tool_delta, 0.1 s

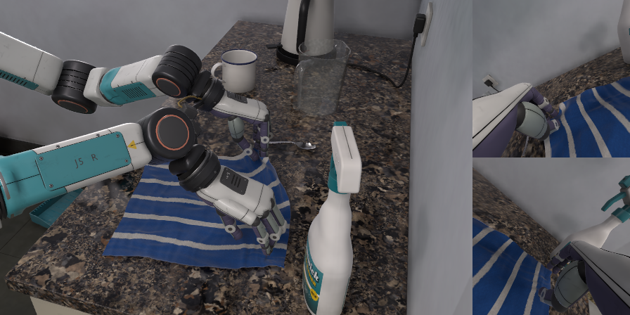R 32 524 522, 13 99 2, 97 -13 -21, 37, tips 15 21 122, 21 74 123, 4 73 123, -13 74 120, -28 76 107. L 47 521 737, 24 97 -10, -97 23 -10, 0, tips 15 -41 123, 21 -58 122, 4 -51 124, -12 -48 120, -28 -50 106. Camera 574, 0 59 81, 100 -1 0

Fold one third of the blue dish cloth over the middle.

R495514514507496494502t500498500i500501500m500502499r500501499l500501500 L500500500500500500501t500497499i500504499m500502499r500500500
